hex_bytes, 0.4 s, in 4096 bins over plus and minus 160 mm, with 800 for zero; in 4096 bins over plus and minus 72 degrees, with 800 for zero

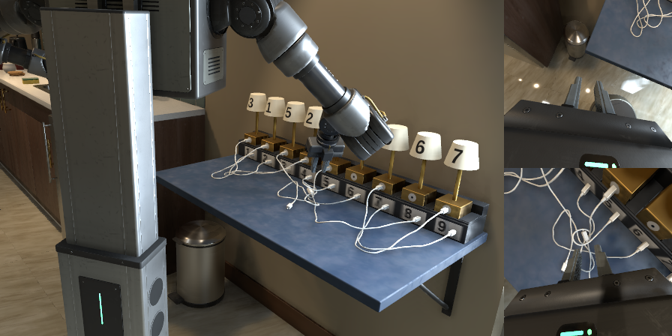R 234 478 1390, -6 89 45, 99 0 14, 25. L -461 404 1502, 37 82 44, 77 0 -64, 25. Base. Camera 604, 1 33 94, 100 -3 0

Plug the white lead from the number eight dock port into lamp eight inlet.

7E17C78B780D7FA7E0C62800800800800800800C62800800800
